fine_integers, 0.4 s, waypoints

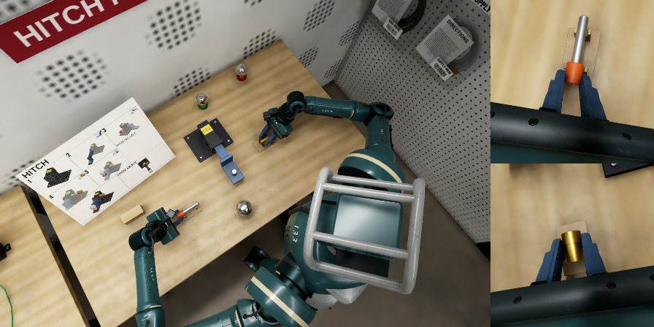R 417 -209 43, 16 55 -82, 96 -28 0, 26. L 465 230 34, 6 -57 -82, -93 26 -25, 21. Base. Camera 174 214 1179, 20 -25 -95, -76 -65 1
41689,-20913,4290,-21518,-16217,-6804,2582,46462,22982,3421,15799,-22487,7504,2085,0,0,0

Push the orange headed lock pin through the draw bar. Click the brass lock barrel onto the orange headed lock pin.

43420,-20021,8356,-21535,-16599,-7420,1527,48408,20596,7566,15811,-22481,7579,1064,3,6,1
